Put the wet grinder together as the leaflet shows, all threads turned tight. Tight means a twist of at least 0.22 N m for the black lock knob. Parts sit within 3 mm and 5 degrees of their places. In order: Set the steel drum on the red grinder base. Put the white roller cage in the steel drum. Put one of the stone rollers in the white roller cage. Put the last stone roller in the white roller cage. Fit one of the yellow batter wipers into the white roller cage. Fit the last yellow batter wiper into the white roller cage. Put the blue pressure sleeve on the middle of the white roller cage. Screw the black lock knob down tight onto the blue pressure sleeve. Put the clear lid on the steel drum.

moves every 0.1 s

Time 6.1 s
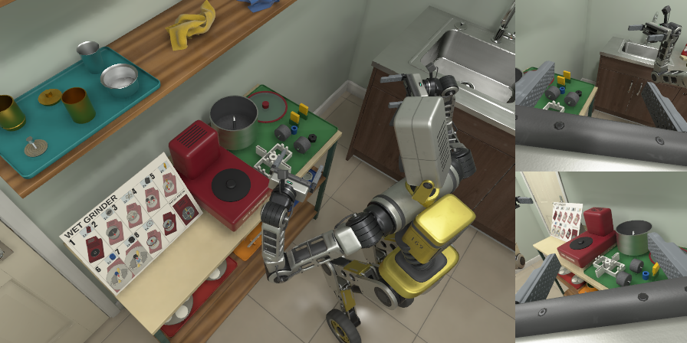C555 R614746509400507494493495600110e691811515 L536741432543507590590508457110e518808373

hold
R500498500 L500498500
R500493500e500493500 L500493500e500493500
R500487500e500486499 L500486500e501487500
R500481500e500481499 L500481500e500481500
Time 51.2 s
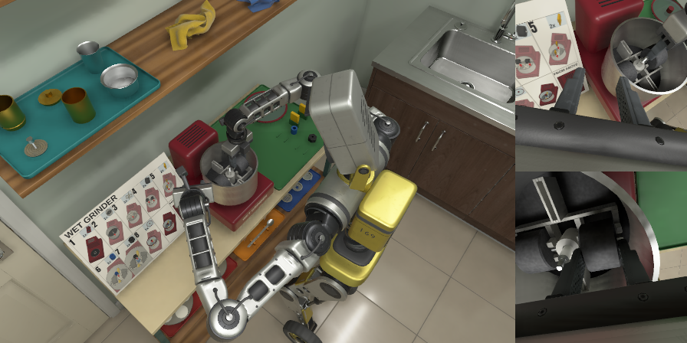C555 R485792467500600500565500576041e545734506 L453758421487564576599500517040e483734312

R500513500
R500510500
R500505500
hold
hold
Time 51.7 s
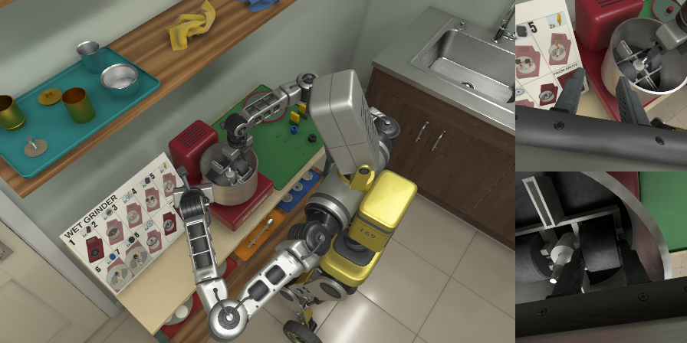C555 R484796468500600500565500576041e545737506 L453758421487564576599500517040e483734312

R500501500500500500510
R500501500500500500508
R500499500
R500488500
R500474500
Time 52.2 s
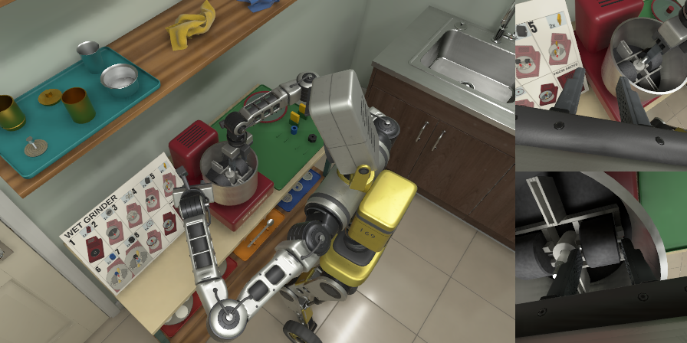C555 R484793468500600500565500576049e545736506 L453758421487564576599500517040e483734312

R502460502
R504453506
R513461519
R523474532
R529489540
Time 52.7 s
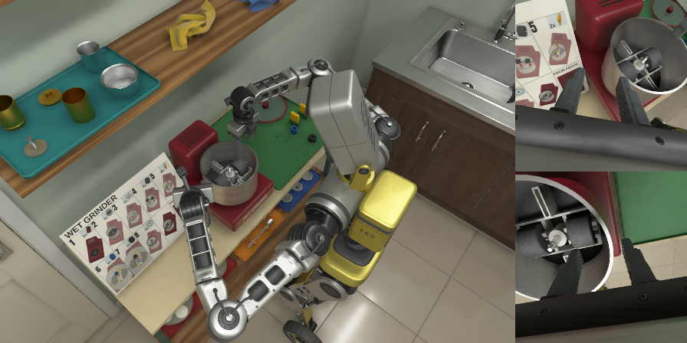C555 R492774478499600500565501576049e552726512 L453758421487564576599500517040e483734312

R530500543
R530508543e538502524
R530512543e538505521
R530513542e537508518
R530516542500500499493
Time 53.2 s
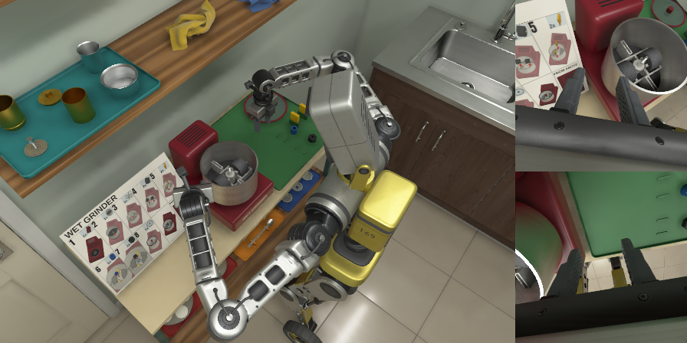C555 R508779501500600500564501576048e574729525 L453758421487564576599500517040e483734312

R529517542
R528518541501500500497
R528519540
R528521540
R528522541
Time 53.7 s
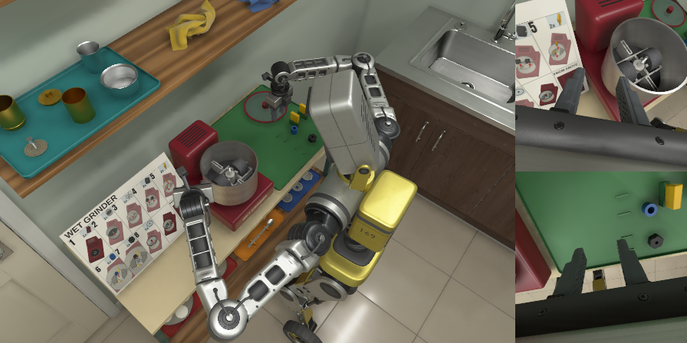C555 R524790524500600500564500576039e594735530 L453758421487564576599500517040e483734312

R528523540
R527524539
R527525538
R526528537
R524529534
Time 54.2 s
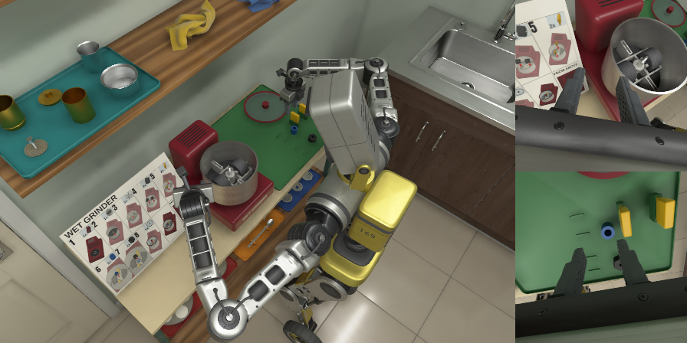C555 R538804545500600500564500576039e608741530 L453758421487564576599500517040e483734312

R519528527500500500500e509504499
R513525518
R506514509
R502505503
hold
hold
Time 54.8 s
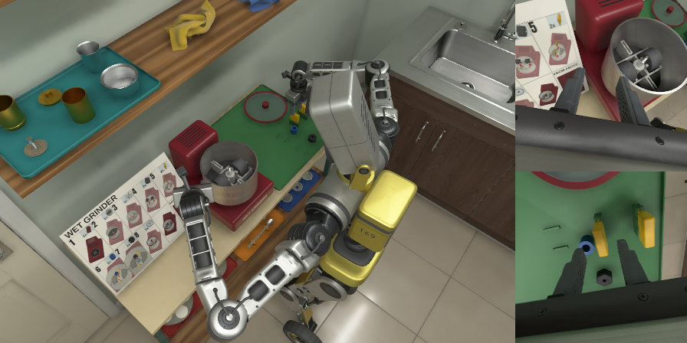C555 R543813552500600500564500576039e610743530 L453758421487564576599500517040e483734312

R499508500
R500518500500501500500
R500523499
R500522499
R500515500
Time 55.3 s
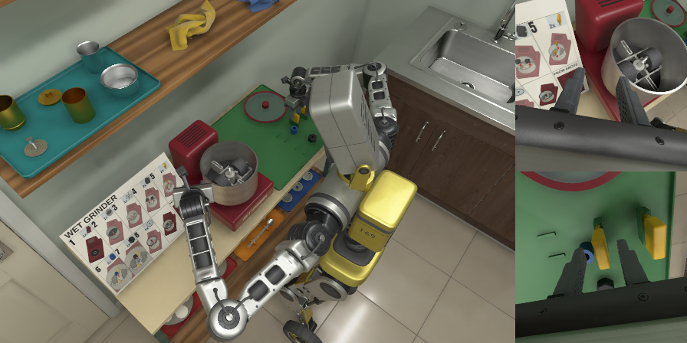C555 R543821552500600500565500576039e609745530 L453758421487564576599500517040e483734312

R500506500
R500501500
hold
R500500500500500500460
hold
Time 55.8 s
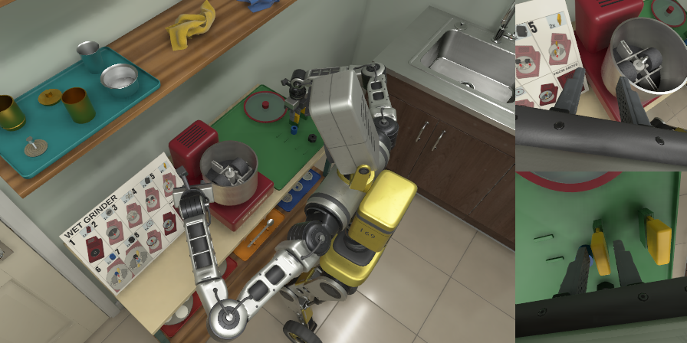C555 R543823552500600500565500576016e608746530 L453758421487564576599500517040e483734312

hold
hold
R500494500
R500484500
R499472498
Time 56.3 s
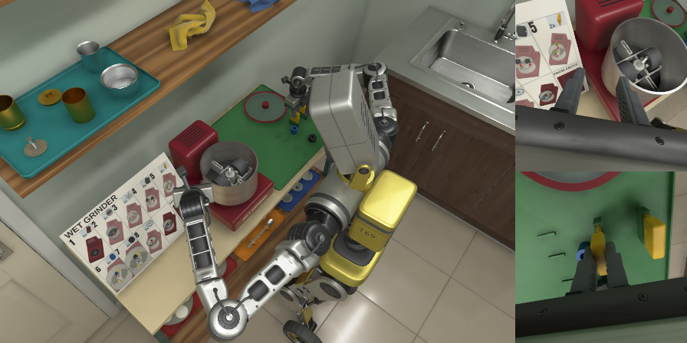C555 R543818552500600500565500576013e609745530 L453758421487564576599500517040e483734312

R497464495
R493460487
R488461477
R483464469
R480467464
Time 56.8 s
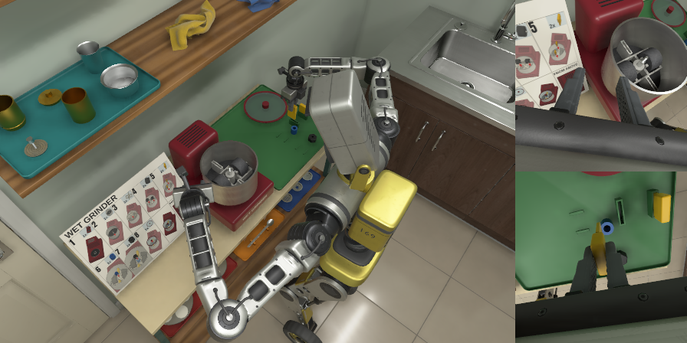C555 R537798540500600500565500576013e609740530 L453758421487564576599500517040e483734312

R480470461e484487501
R479472460
R479474460
R478475459
R478476459
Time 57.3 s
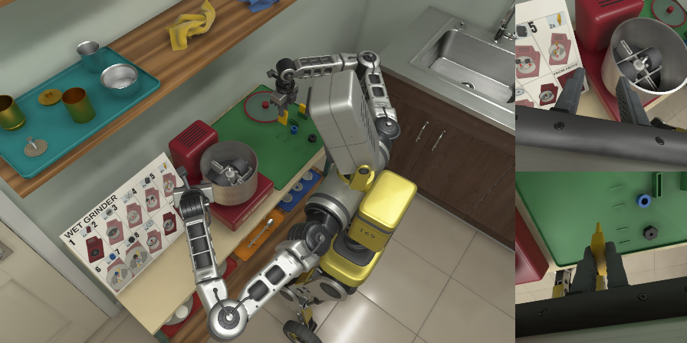C555 R525783518500600500565500576013e598734530 L453758421487564576599500517040e483734312

R478477458
R478478458
R478479457
R477479457e464483489
R477481457
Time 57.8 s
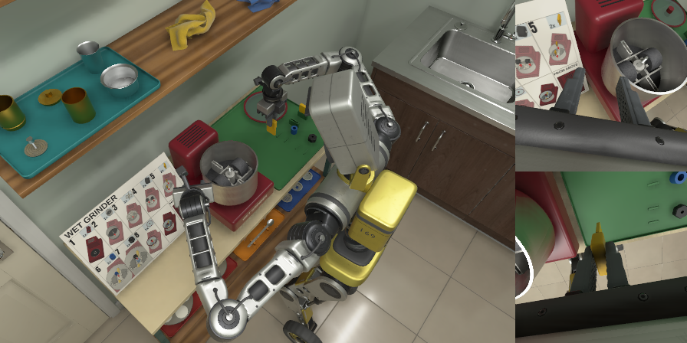C555 R513771494500600500565500576013e580727526 L453758421487564576599500517040e483734312

R477482457
R476483456
R476484456
R476487455
R476489455
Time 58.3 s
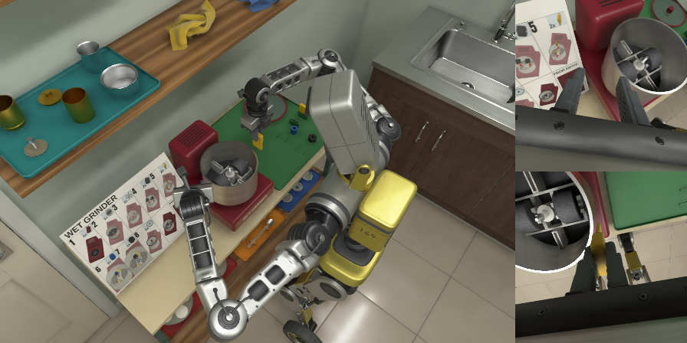C555 R500762470500600500565500576013e559719515 L453758421487564576599500517040e483734312

R476492454
R476499455
R477509456
R482524466
R490540482
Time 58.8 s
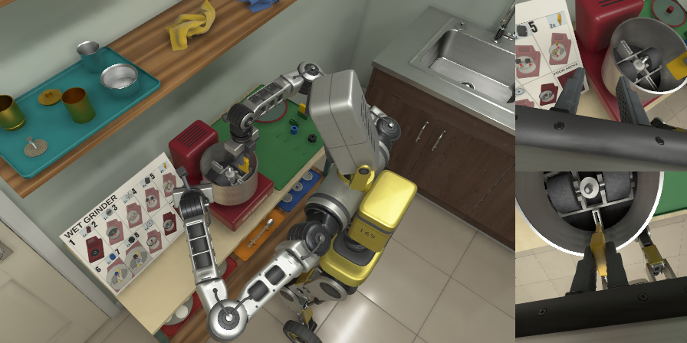C555 R489768448500600500565500576013e542719498 L453758421487564576599500517040e483734312

R496545495
R500539499
R501525500
R501511500
hold
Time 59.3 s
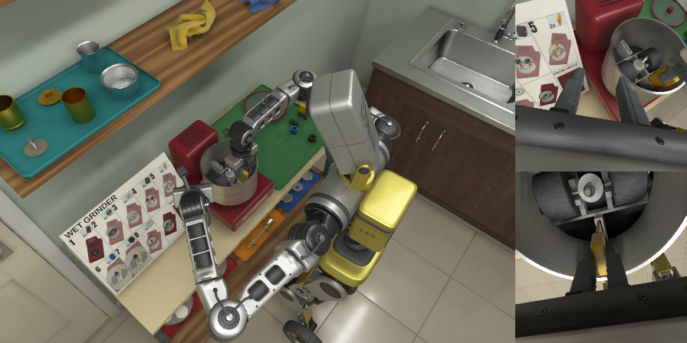C555 R489783447500600500565500576013e540727498 L453758421487564576599500517040e483734312

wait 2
R499501500
R499502501500499500500
R500505500
R500506500
hold
